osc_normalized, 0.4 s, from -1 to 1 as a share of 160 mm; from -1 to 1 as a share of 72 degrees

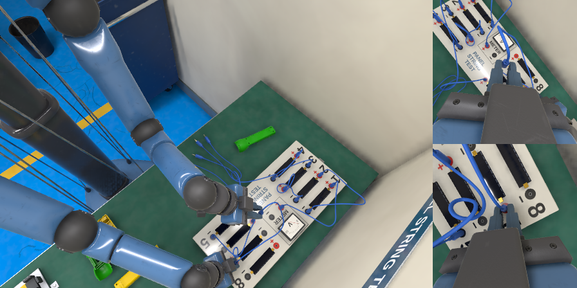R 678 18 60, 27 43 -86, 85 -53 0, 11. L 652 156 252, 56 35 -75, 52 -85 -1, 12. Base. Camera 655 -33 1011, -26 35 -90, 82 58 -1

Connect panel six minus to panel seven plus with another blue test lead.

[0.003, 0.004, -0.032, -0.007, -0.001, 0.000, 1.00, 0.000, 0.000, 0.000, 0.000, 0.000, 0.000, 1.00, 0.000, 0.000, 0.000]
